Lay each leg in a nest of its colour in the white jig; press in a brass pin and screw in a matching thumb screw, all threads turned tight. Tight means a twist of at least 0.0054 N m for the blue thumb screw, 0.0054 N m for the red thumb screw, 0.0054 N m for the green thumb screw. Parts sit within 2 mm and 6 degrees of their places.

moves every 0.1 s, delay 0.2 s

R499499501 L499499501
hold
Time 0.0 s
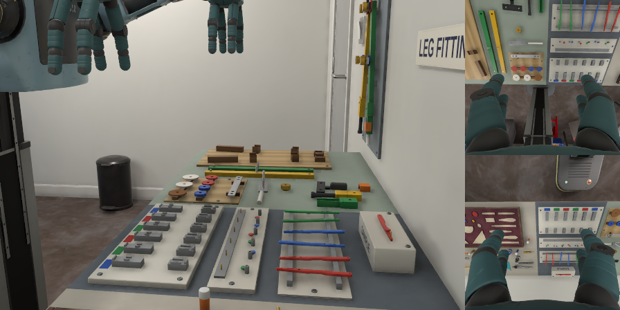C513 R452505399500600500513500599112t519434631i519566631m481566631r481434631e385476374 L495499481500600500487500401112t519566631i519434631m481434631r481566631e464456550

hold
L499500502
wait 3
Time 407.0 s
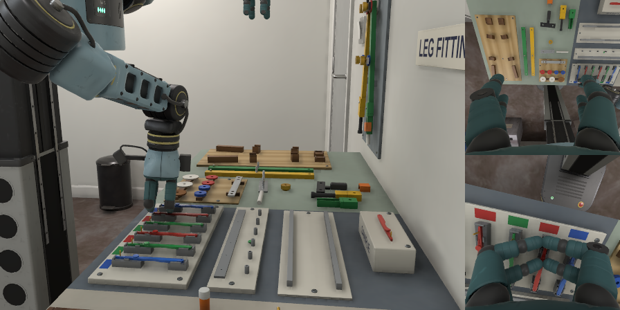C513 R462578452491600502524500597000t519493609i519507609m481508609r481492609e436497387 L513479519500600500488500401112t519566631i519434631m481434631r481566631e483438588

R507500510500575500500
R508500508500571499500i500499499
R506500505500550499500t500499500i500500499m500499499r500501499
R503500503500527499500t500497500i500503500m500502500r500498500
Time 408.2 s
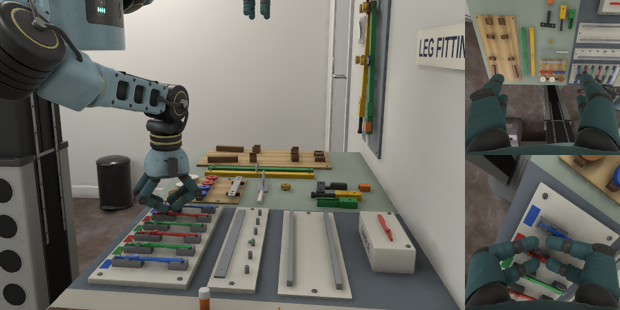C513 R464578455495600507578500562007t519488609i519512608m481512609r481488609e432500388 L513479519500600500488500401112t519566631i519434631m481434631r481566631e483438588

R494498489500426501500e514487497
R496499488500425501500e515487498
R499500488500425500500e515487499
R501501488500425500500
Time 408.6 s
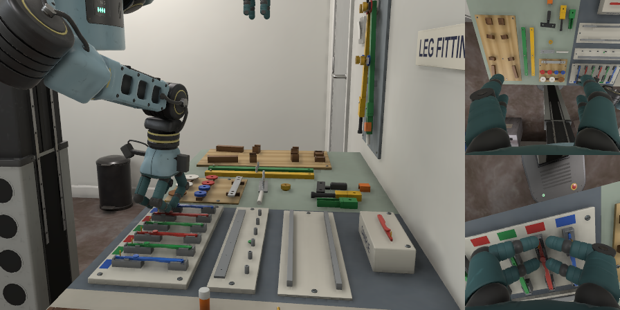C513 R462578452492600501514500599007t519488609i519512608m481512609r481488609e436496387 L513479519500600500488500401112t519566631i519434631m481434631r481566631e483438588

R503502489499425500500
R505502491499429500500t500505500i500496500m500495500r500505500
R504501494499450500500
R502500497500473500500i500496500m500495500r500505500
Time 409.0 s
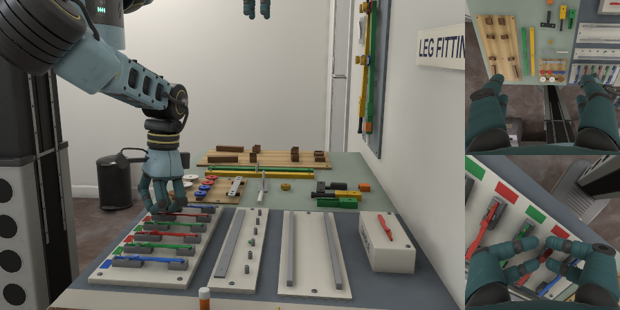C513 R463578448494600494433500575006t519489609i519511608m481511609r481489609e440492387 L513479519500600500488500401112t519566631i519434631m481434631r481566631e483438588

Rt500504500i500496500m500495500r500505500
Rt500500501i500499500m500500499r500500499
Rt500501499i500499499m500498498r500503498
R499500501499504500500t500500499
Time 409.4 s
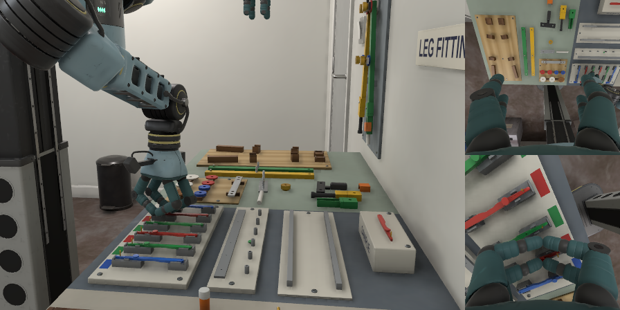C513 R464578447495600493418500557000t519494609i519507609m481508610r481492610e441491387 L513479520500600500488500401112t519566631i519434631m481434631r481566631e483438589

R497500504500525500500t500502499i500498499m500496498r500504498
R494500507500548500500i500498499
R493500509500565500500
R494500511500572500500
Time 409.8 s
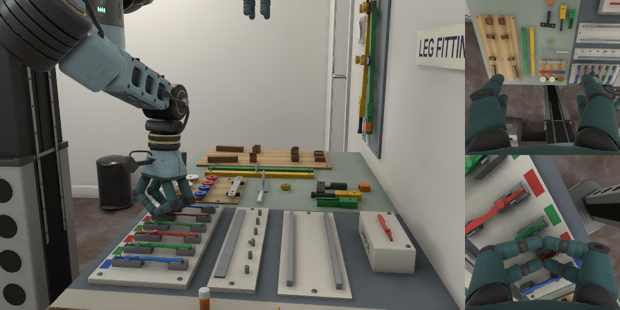C513 R464578448494600494433500575000t519494609i519507608m481508609r481492609e440493387 L513479519500600500488500401112t519566631i519434631m481434631r481566631e483438588

R497500512500574500500e491509501
R499500512500575500500
R502500512500575500500
R504500511500575500500
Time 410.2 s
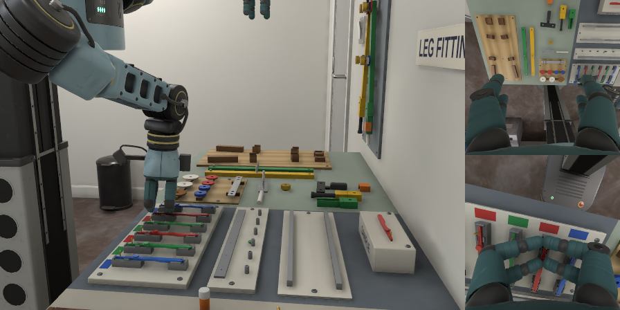C513 R462578452492600501513500599000t519494609i519507609m481508610r481492610e436496387 L513479520500600500488500401112t519566631i519434631m481434631r481566631e483438588

R506500510501575500500
R507501508501571500500
R506500505500550500500t500499499i500500499m500498498r500502498
R503500502500527500500t500496500i500503500m500502499r500498499
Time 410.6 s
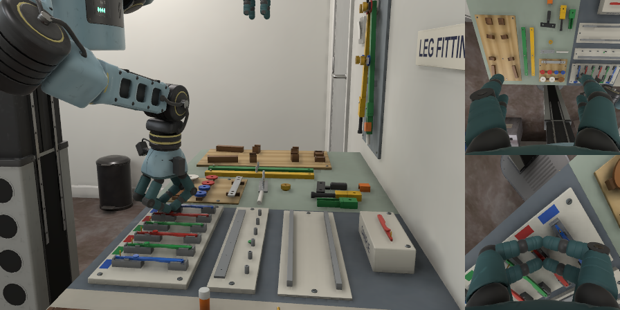C513 R464578455495600507584500554000t519494609i519507609m481508610r481492610e432500388 L513479520500600500488500401112t519566631i519434631m481434631r481566631e483438588

Rt500494500i500504500m500504499r500496499
Ri500504501r500495500
Rm500503500r500497500
R499500500500496499500
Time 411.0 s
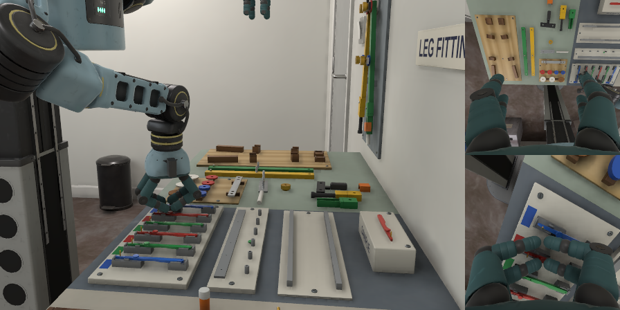C513 R465578456496600508594501533005t519489609i519510609m481511609r481489609e430501388 L513479520500600500488500401112t519566631i519434631m481434631r481566631e483438588

R496499499500475499500
R492497496500452500500
R491497494500435500500e513487496
R492497491500428500500
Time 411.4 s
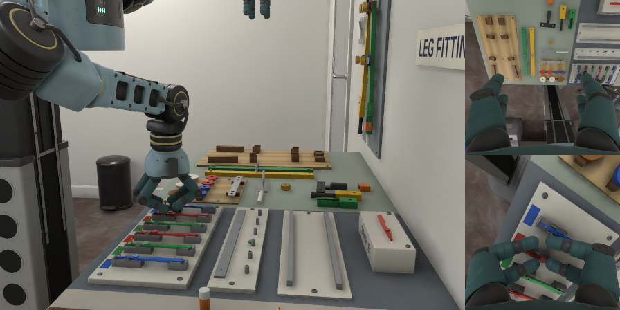C513 R464578455495600507578500562007t519488609i519512609m481512609r481488609e431500388 L512479520500600500488500401112t519566631i519434631m481434631r481566631e483438588

R494498489500426500500
R495499488500425501500
R498500488499425500500
R501501489499425500500
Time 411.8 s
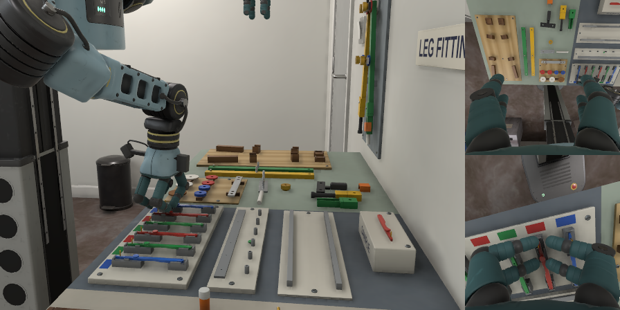C513 R462578451491600501503500600007t519488609i519512609m481512609r481488609e435496387 L513479519500600500488500401112t519566631i519434631m481434631r481566631e483438589

R504502490499425500500
R506502490499429501500e516489501
R505501493500450501500
R502500497500473500500
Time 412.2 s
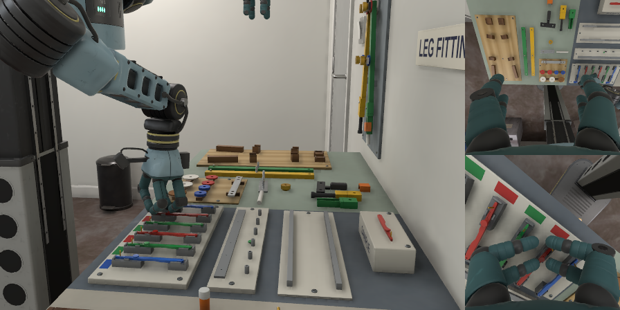C513 R464578448494600493427500568007t519488609i519512609m481512609r481488609e440493387 L513479520500600500488500401112t519566631i519434631m481434631r481566631e483438589

hold
hold
R499500500
hold
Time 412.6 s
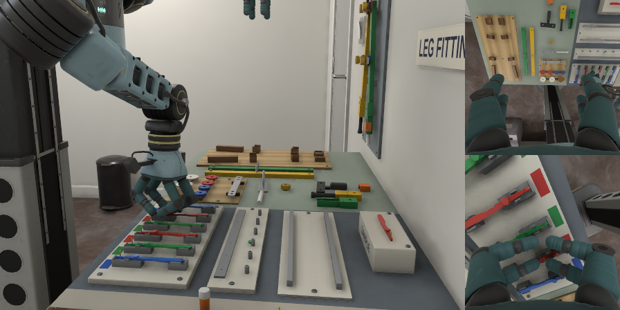C513 R464578447495600493418500557007t519488609i519512609m481512609r481488609e441491387 L513479519500600500488500401112t519566631i519434631m481434631r481566631e483438588

Rt500505500i500495500m500495500r500505500
hold
Rt500505500i500495500r500505500
Rt500505500i500495500m500495500r500505500
R498500502500513500500t500501500i500498499m500498499r500502499
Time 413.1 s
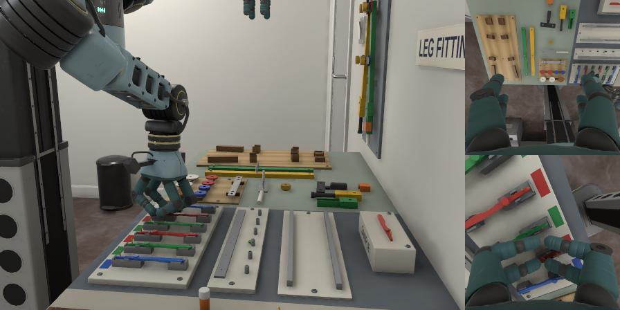C513 R464579447495600493418500557000t519492609i519508609m481508609r481492609e441491387 L513479519500600500488500401112t519566631i519434631m481434631r481566631e483438588

R495500505500537500500t500500499i500498498m500498498r500502498
R494500508500558500500
R494500510500570500500
R496500511500573500500
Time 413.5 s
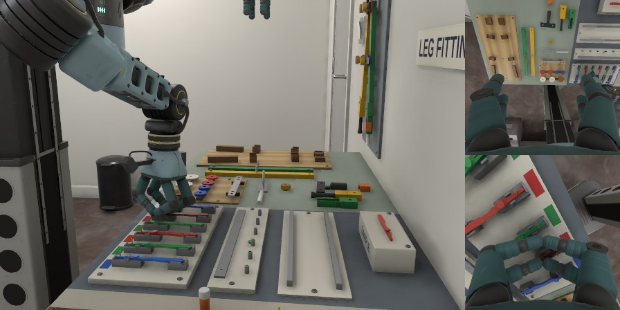C513 R463578448494600494433500575000t519493609i519507609m481508609r481492609e439493387 L512479519500600500488500401112t519566631i519434631m481434631r481566631e483438588

R498500512500574500500
R500500512500575500500
R503500512500575500500e490509502
R505500510500575500500
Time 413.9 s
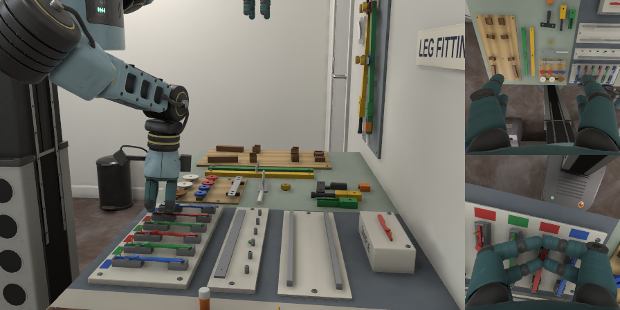C513 R462578452491600501512500599000t519493609i519506609m481508609r481492609e435497387 L513479519500600500488500401112t519566631i519434631m481434631r481566631e483438588

R507500509500575500500
R507500507500562500500i500500499
R504500504500538499500t500498500i500502499m500501499r500499499
R501500502500517499500t500496500i500505500m500503500r500497500
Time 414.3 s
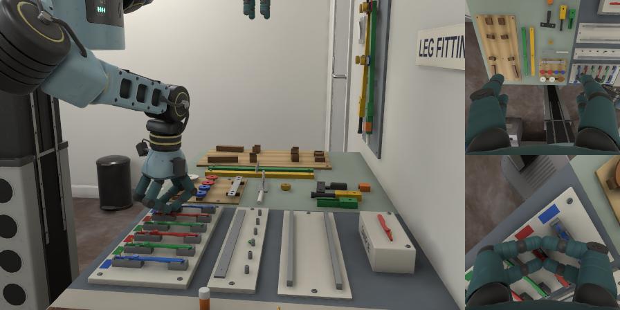C513 R464579455494600507584501554000t519493609i519506609m481508609r481492609e431501388 L513479520500600500488500401112t519566631i519434631m481434631r481566631e483438589

Rt500495501i500505501m500504501r500496501
Ri500504501r500496501
hold
R498499499501487500500m500501500
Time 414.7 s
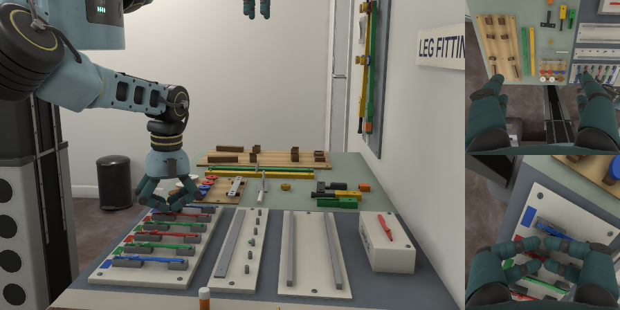C513 R465579456497600508594500533006t519489609i519511609m481511609r481490609e430501389 L513479519500600500488500401112t519566631i519434631m481434631r481566631e483438589

R494497497500463500500
R492497494500442500500
R491497492500430500500
R493498490500427500500
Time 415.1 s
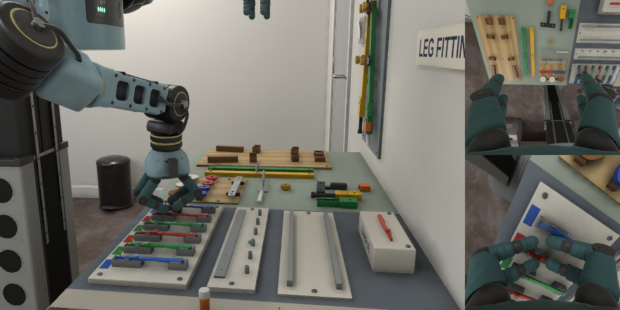C513 R465578455495600507584500554008t519488609i519512609m481512609r481488609e432500388 L513479519500600500488500401112t519566631i519434631m481434631r481566631e483438589

R495498489500426500500e515487497
R497499488500425501500
R500500488499425501500
R502501489499425501500
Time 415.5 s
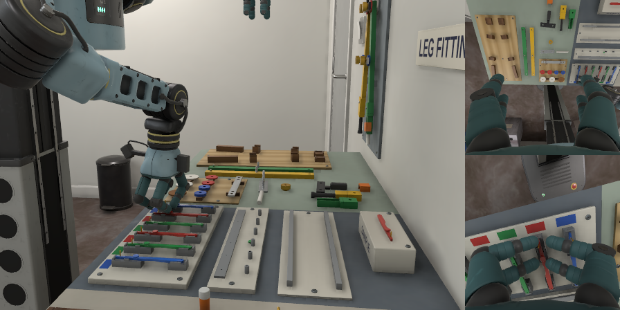C513 R462578452492600502514500599008t519488609i519512609m481512609r481488609e436496387 L513479519500600500488500401112t519566631i519434631m481434631r481566631e483438588

R505502490500425500500
R505502492500438500500t500505500i500495500m500495500r500505500
R503501495500462500500
Rt500505500i500495500m500495500r500505500
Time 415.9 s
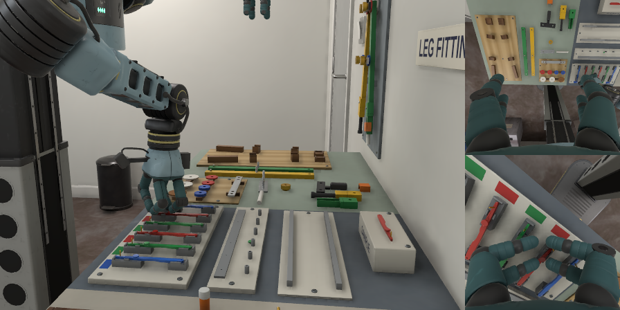C513 R464578448493600494433500574008t519488609i519512609m481512609r481488609e440493387 L513479520500600500488500401112t519566631i519434631m481434631r481566631e483438588

Rt500505500i500495500m500495500r500505500
Rt500502498i500498498m500498498r500503498
Rt500501498
R498501502500513500500m500498497
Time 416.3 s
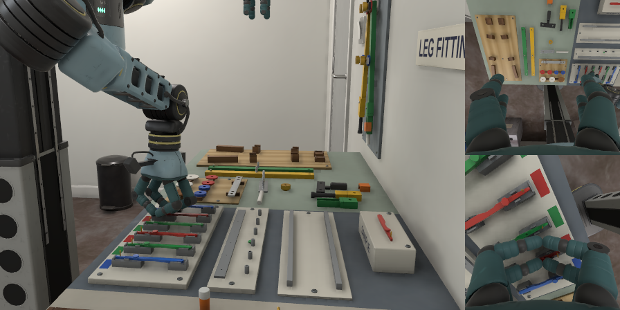C513 R464578447495600493418500557000t519494610i519507610m481508610r481492610e440492387 L512479520500600500488500401112t519566631i519434631m481434631r481566631e483438588

R495500505500536500500
R494500508500558500500e494507501
R494500510500570500500
R496500512500573500500
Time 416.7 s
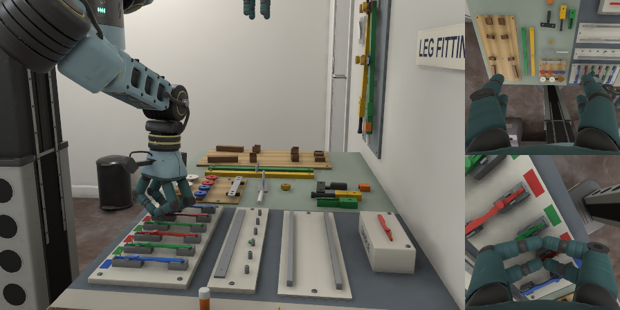C513 R463579448493600495441500581000t519493608i519507608m481508609r481492609e439493387 L513479519500600500488500401112t519566631i519434631m481434631r481566631e483438588

R498500513500574500500
R500500512500575500500
R503500512500575500500
R505500510500575500500
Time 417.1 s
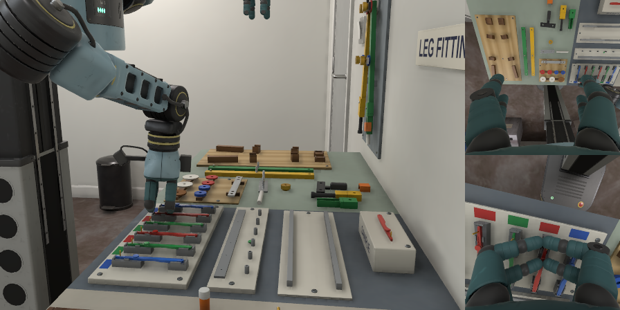C513 R462579452491600502523500597000t519493608i519507608m481508609r481492609e435497387 L513479519500600500488500401112t519566631i519434631m481434631r481566631e483438588

R508500509500575500500
R507500506500562500500t500500499m500498499r500502499e491508503
R504500504500538500500t500498500i500502500m500500499r500499499e496503501
R501500502500517499500t500495501i500504501m500503500r500496500
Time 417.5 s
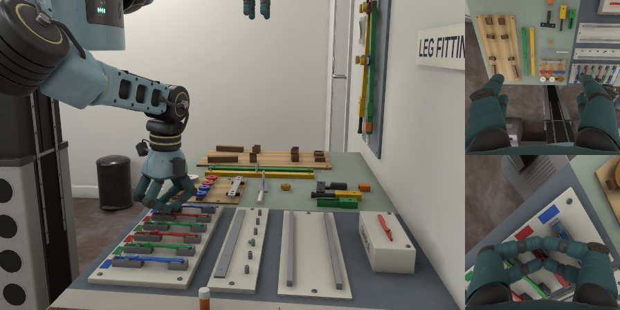C513 R465579455495600507584501554000t519493608i519507608m481508609r481493609e431501388 L513479520500600500488500401112t519566631i519434631m481434631r481566631e483438588

Rt500495501i500505501m500504500
Rr500496501
R499499500500500500500r500498500
R497499499500487500500
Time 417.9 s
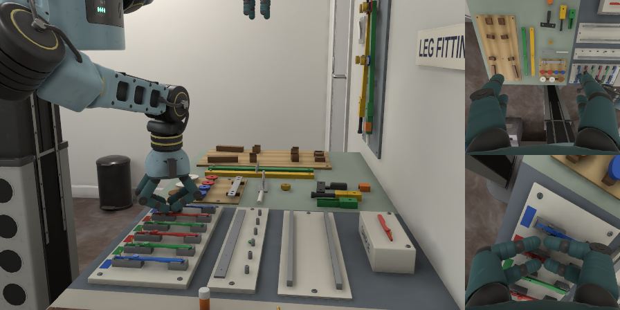C513 R466579456497600508594500533006t519489609i519511609m481511609r481489609e431501388 L513479519500600500488500401112t519566631i519434631m481434631r481566631e483438588

R494497497500463500500
R492497494500442500500
R491497492500430500500
R493498490500427500500
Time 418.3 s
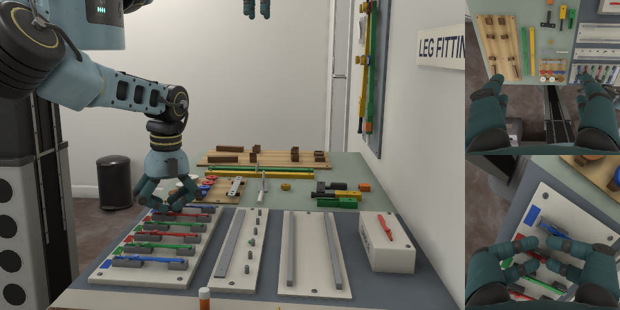C513 R464578455496600507584500554008t519488609i519512609m481512609r481488609e432500388 L513479520500600500488500401112t519566631i519434631m481434631r481566631e483438588

R495499489500426501500
R497499488500425501500
R500500488500425500500e515488499
R503501489500425500500
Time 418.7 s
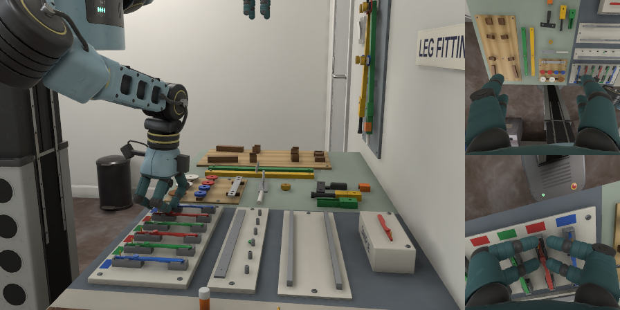C513 R462578452492600501514500599008t519488609i519512609m481512609r481488609e436496387 L513479519500600500488500401112t519566631i519434631m481434631r481566631e483438588

R505502490499425500500
R505502492499438500500
R503501495499462500500
hold
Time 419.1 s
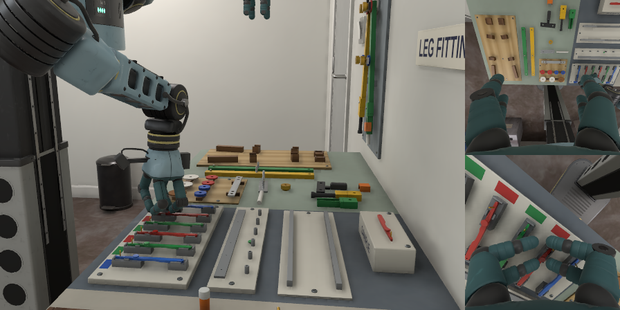C513 R464578448494600494433500574008t519488609i519512609m481512609r481488609e440492387 L513479519500600500488500401112t519566631i519434631m481434631r481566631e483438588

R499500500500495500500
hold
hold
R500499500t500505500i500495500m500495500r500505500
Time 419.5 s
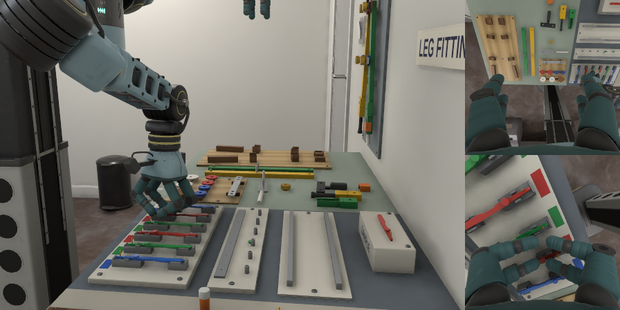C513 R464579447495600493418500557008t519488609i519512609m481512609r481488609e441492387 L513479519500600500488500401112t519566631i519434631m481434631r481566631e483438588

hold
Rt500505500i500495500m500495500r500505500
R499499501500504500500t500505500i500495500m500495500r500505500
R496499504500524500500t500501499i500498499m500498499r500502499
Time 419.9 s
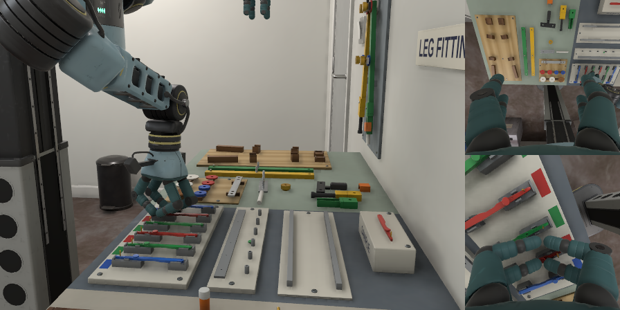C513 R464578447495600493418500557000t519492609i519508609m481508609r481492609e441492387 L513479519500600500488500401112t519566631i519434631m481434631r481566631e483438588

R494500507500548500500t500502498i500496497m500496497r500504497
R493501510500565500500t500500498i500498497m500498497r500502497
R494500511500572500500i500499498
R496500512500574500500i500499499r500502498e490509502
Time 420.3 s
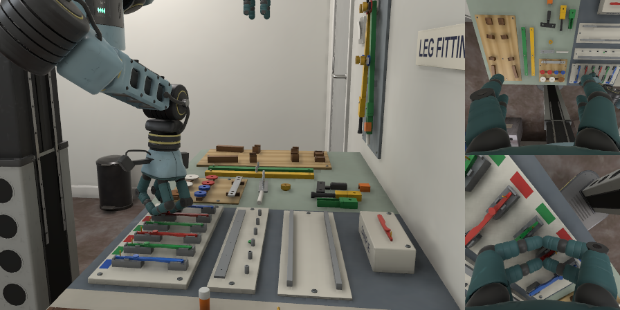C513 R463578449492600496450500586000t519494608i519506609m481508610r481492609e439494387 L513479519500600500488500401112t519566631i519434631m481434631r481566631e483438588

R499500512500575500500
R502500512500575500500t500501500
R504500511500575500500
R507500510500575500500
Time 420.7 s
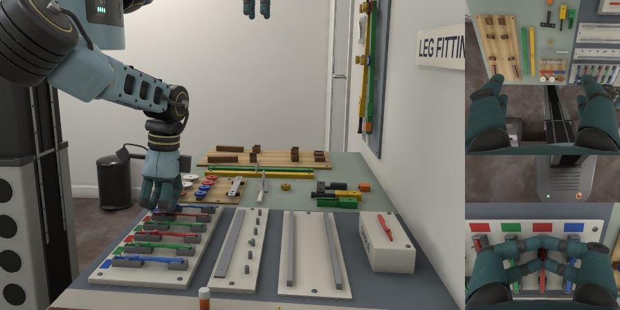C513 R463579453492600503534500594000t519493608i519507608m481508609r481492609e435497387 L513479519500600500488500401112t519566631i519434631m481434631r481566631e483438589

R508500508500571500500
R506500505500551499500t500499500i500500499m500499499r500501499
Rt500497500i500503500m500502500r500498500
Rt500495500i500505500m500504500r500496500
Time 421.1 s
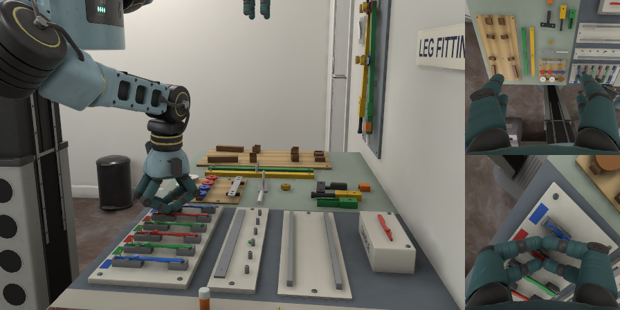C513 R465579456496600508591501541000t519493609i519507608m481508609r481492609e431501389 L512479519500600500488500401112t519566631i519434631m481434631r481566631e483438589

Ri500505501m500504501
hold
hold
hold
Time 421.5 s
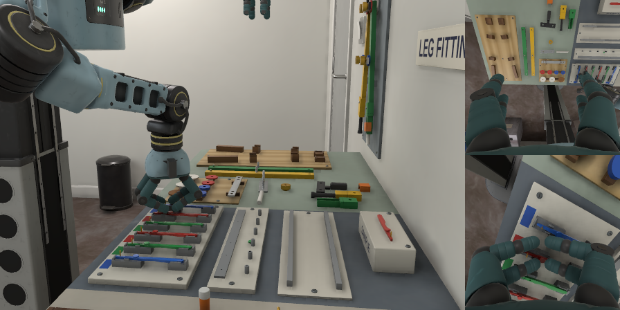C513 R466579456497600508594500533007t519488609i519512609m481512609r481488609e430502389 L513479519500600500488500401112t519566631i519434631m481434631r481566631e483438589

R499499500500496500500
R496498498500476500500
R493497496500453500500e511490496
R491497493500435500500
R491497491500428500500
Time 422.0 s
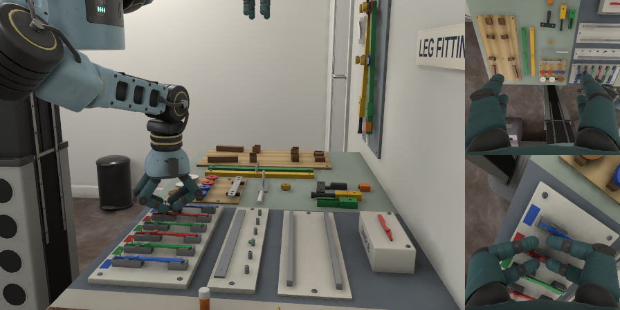C513 R465578455496600507584500554008t519488609i519512609m481512609r481488609e431500388 L513479520500600500488500401112t519566631i519434631m481434631r481566631e483438589

R493498489500426501500
R496499489500425501500
R499500489500425501500
R501501489500425500500
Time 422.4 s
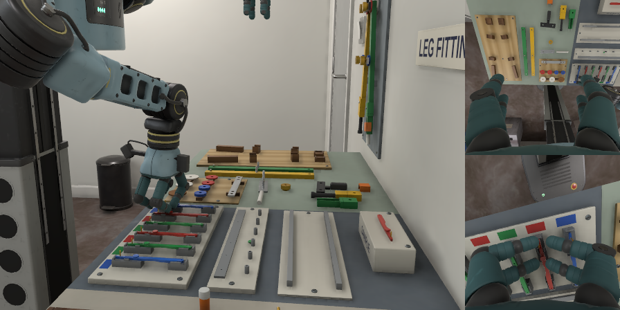C513 R462578452492600502514500599008t519488609i519512609m481512609r481488609e435496387 L513479519500600500488500401112t519566631i519434631m481434631r481566631e483438588

R504501489499425500500e515488500
R505502490499429500500t500504501i500495500m500495500r500505500
R505501493499450500500
R502501497500473500500t500505500i500495500m500495500r500505500
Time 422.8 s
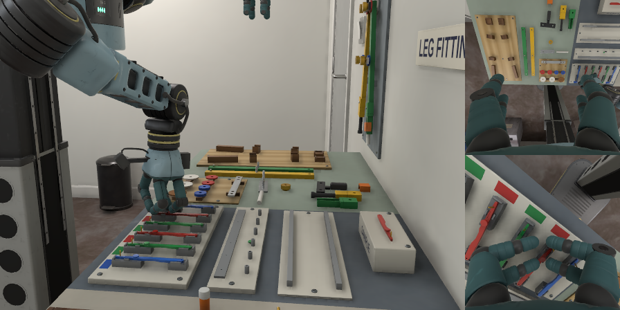C513 R464578448493600494433500575006t519489609i519512609m481511609r481489609e440493387 L513479519500600500488500401112t519566631i519434631m481434631r481566631e483438588

Rt500505500i500495500m500495500r500505500
Rt500502499i500498499m500498499r500502499
Rt500502498i500496497m500496497r500504497
R498500501500504500500t500500498i500499497m500498497r500502497
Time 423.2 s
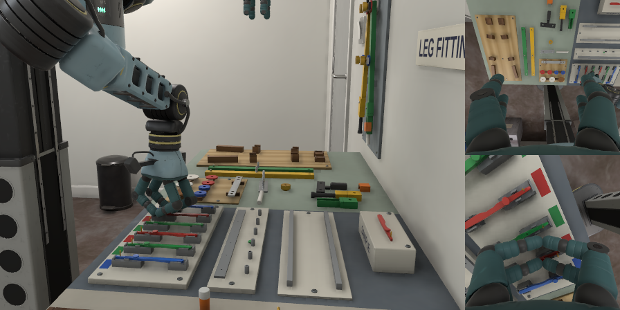C513 R464578447495600493418500557000t519494610i519507610m481507610r481492610e441492387 L513479519500600500488500401112t519566631i519434631m481434631r481566631e483438589

R496500503500525500500t500500499i500499499
R494500506500548500500i500499499
R493500509500565500500
R494499511500572500500
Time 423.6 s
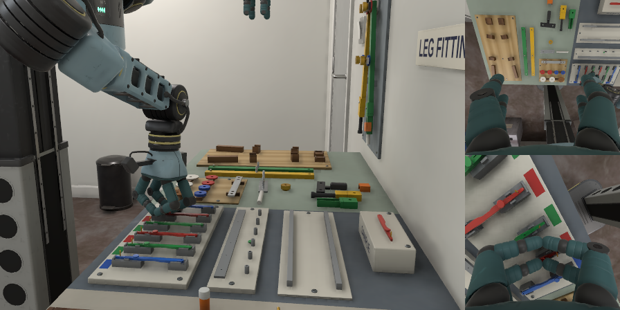C513 R464578448493600494433500575000t519493608i519507608m481508609r481492609e439493387 L513479520500600500488500401112t519566631i519434631m481434631r481566631e483438589

R497499512500574500500
R499500512500571500500i500499499e491509502
R500500508500551500500t500499500i500500499m500499499r500501499
Rt500497500i500503500m500502500r500498500
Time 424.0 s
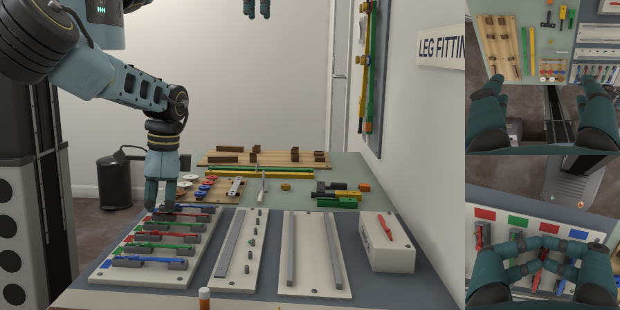C513 R462578452491600501511500599000t519493608i519507608m481508609r481492609e435497387 L512479520500600500488500401112t519566631i519434631m481434631r481566631e483438589

R499500502500510500500t500495501i500505501m500504501r500496501
R499500501
Rm500503500
Rt500499500
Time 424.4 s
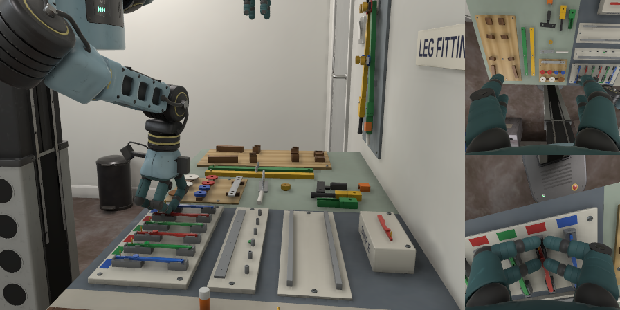C513 R462579453492600503535500594005t519489609i519510609m481510609r481489609e435497387 L513479519500600500488500401112t519566631i519434631m481434631r481566631e483438589

Rr500499500
Rt500498500i500503500m500502500r500498500
R499499500m500502500r500498500
Ri500502500
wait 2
R499498500
R499497500
R499497501
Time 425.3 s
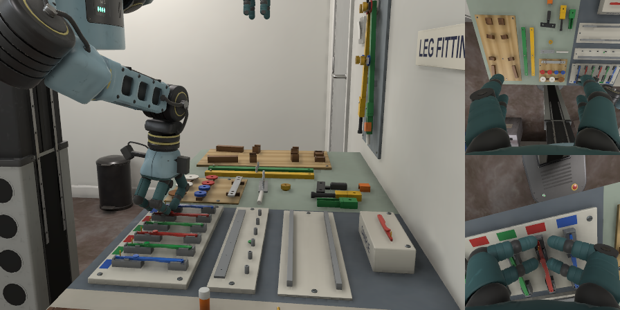C513 R462578453492600503535500594011t519486609i519514609m481514609r481486609e435497387 L513479519500600500488500401112t519566631i519434631m481434631r481566631e483438589

hold
hold
R500499500
hold
hold
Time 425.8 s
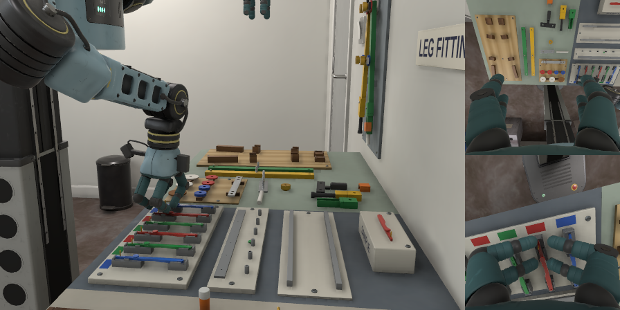C513 R462578453492600503535500594012t519486609i519514609m481514609r481486609e435497387 L513479520500600500488500401112t519566631i519434631m481434631r481566631e483438589

R508494495500504500500t500498500i500502500m500502500r500498500
R518489488500510500500
R534489478500518500500
R547492470500524500500
